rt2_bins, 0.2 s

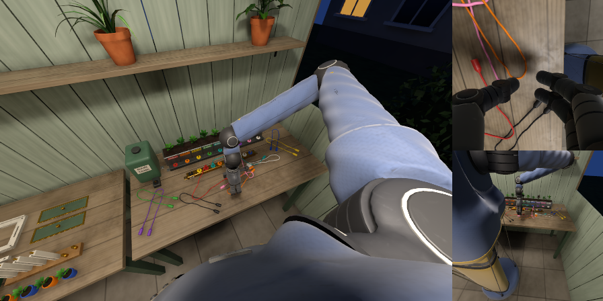R 490 -237 958, -3 -3 -100, -99 15 2, 24, tips 0 -24 177, 15 22 178, -15 22 178. Base. Camera 128 -40 1735, 61 -26 -75, -40 -92 0

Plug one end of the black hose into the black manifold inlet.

0 124 142 128 119 148 177 212 128 128 128 128 128 128 128 128 128 128 128 128
